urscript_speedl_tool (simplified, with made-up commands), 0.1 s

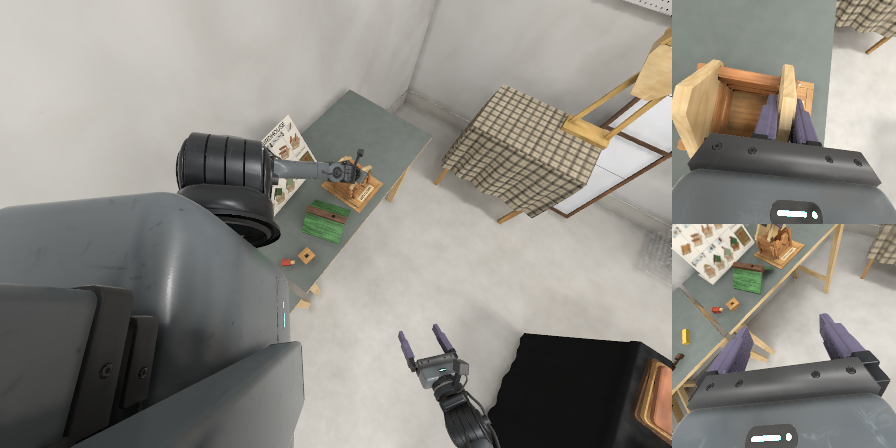R 237 709 -58, -17 58 80, 98 5 17, 94. L 124 898 609, 40 76 51, 78 1 -63, 21. Base. Camera 1042, 0 93 37, 100 0 0

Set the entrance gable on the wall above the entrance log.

right: speedl(in_tool([0.000, 0.000, 0.000, 0.00, 0.00, 0.00]), a=5)
right: rq_move(0)
left: speedl(in_tool([-0.010, -0.004, 0.013, 0.00, 0.00, 0.00]), a=5)
left: rq_move(254)
set_base([0.000, 0.000, 0.00])
